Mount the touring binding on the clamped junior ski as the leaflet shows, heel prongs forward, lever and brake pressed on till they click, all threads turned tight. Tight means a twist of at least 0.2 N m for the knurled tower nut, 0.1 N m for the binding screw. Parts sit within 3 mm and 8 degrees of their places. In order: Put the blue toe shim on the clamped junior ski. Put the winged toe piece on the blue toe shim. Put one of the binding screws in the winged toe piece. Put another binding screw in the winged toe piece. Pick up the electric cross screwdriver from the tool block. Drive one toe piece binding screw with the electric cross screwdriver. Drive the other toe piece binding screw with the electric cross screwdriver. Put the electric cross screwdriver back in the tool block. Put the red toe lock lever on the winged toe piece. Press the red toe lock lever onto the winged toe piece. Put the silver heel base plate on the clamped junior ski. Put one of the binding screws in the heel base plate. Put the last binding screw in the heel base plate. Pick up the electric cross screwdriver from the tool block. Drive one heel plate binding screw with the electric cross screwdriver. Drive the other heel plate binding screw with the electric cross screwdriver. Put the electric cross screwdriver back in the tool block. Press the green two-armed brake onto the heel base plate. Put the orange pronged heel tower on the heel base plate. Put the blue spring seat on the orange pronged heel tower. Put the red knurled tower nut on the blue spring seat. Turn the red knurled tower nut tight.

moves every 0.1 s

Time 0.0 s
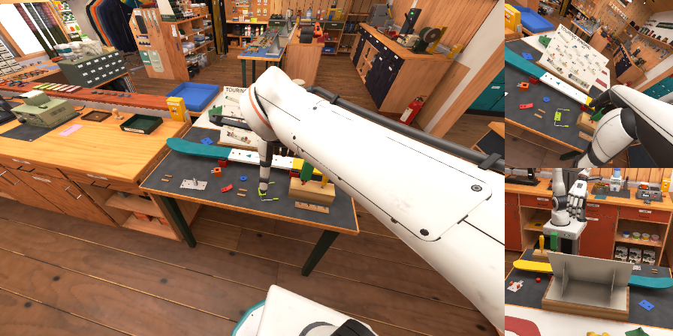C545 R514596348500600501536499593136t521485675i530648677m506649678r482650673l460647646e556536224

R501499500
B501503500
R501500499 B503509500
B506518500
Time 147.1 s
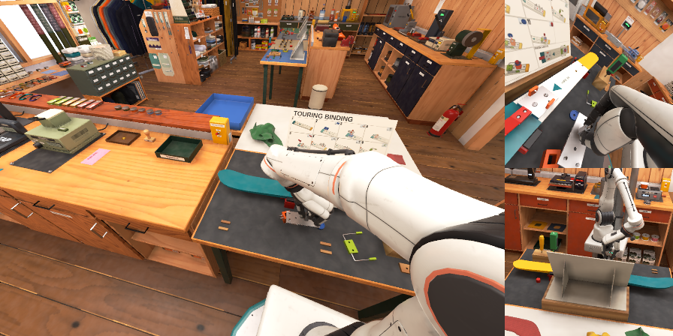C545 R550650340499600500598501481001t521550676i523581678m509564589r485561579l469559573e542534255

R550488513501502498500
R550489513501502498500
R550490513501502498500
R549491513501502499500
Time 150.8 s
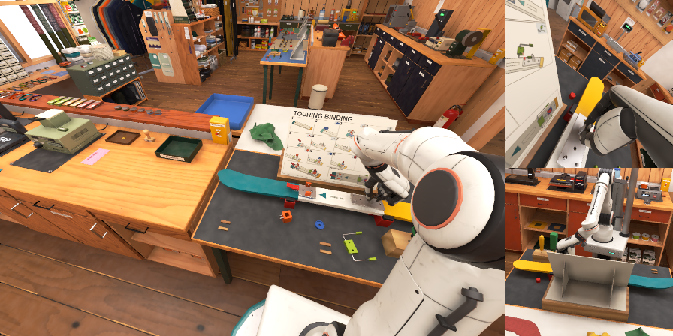C545 R620649358501600500597499476001t522550676i523581678m509564589r485561579l469559573e555539273

hold
R500498499
R500494499
hold
R500496499
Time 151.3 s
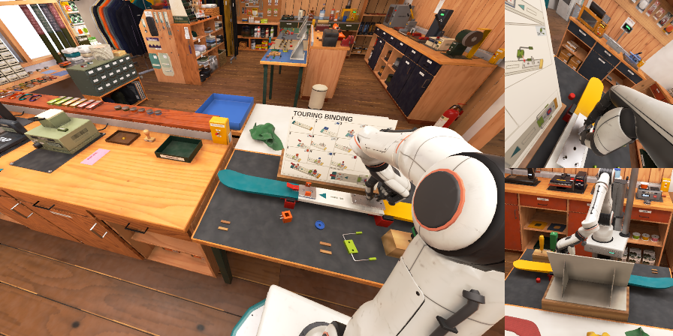C545 R620647358501600500597499476001t522550676i523581678m509564589r485561579l469559573e555539273

hold
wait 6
R499499499500499499500
R498500498
R499500498500499499500
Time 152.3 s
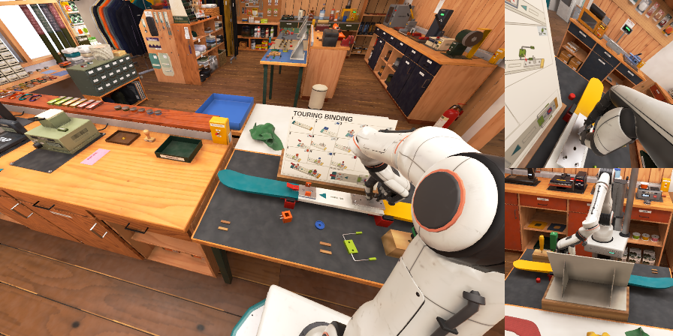C545 R620648358502600500597498477001t522550676i523581678m509564589r485561579l469559573e555538272

R500499499
hold
hold
R500500499
R499501499
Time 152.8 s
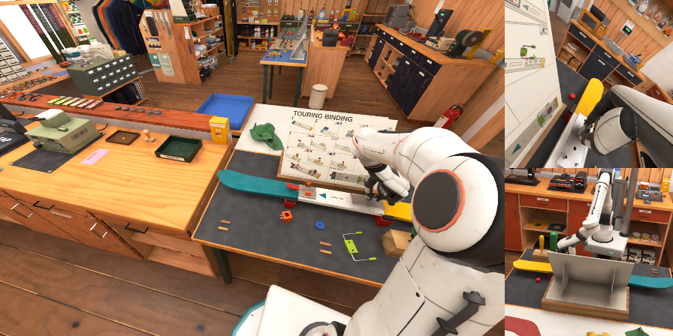C545 R620648358502600500597498477001t522550676i523581678m509564589r485561579l469559573e555538272

R499501499
R500501499
R500501499
R500501499
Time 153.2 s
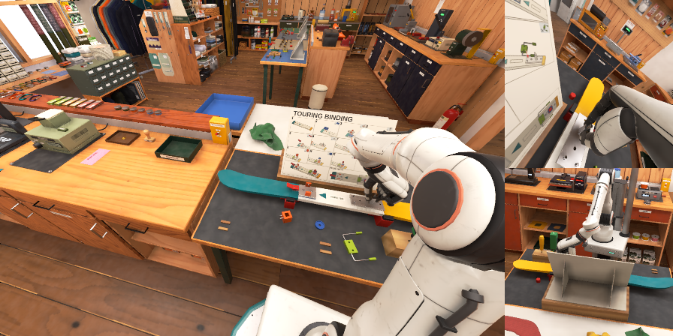C545 R619649358502600500597498477001t522550676i523581678m509564589r485561579l469559573e555539273

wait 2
R500500499t501511497i502489497
Rt500501500i500499500
Rt500499500i500501500
Rt500499500i500501500
Rt500498499i499502499
Rt500498500i499502500
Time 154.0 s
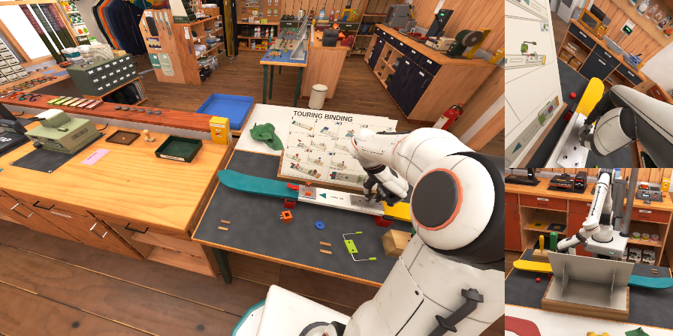C545 R619649358502600500597498477005t521547676i522584678m509564589r485561579l469559573e555539273

Rt500491500i499510499m500498506r500498505l501498503
Rt500489501i499512500m500499506l501497505
Rt500492500m499498511r500497510l501497508
Rt500496500m499500507r500500506
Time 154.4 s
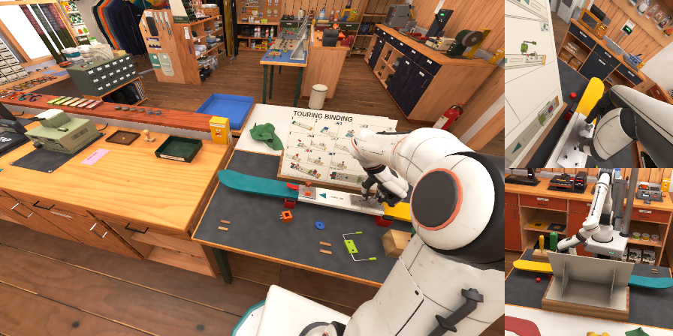C545 R619649358502600500597498477020t521538676i521596678m509562598r486558587l469556579e555539273

Rm499501506r500500505l500500504
Rm500501505r500500503l501500502
R500496499m500500503r500500503l501500502
R500491499m500500503l501500502
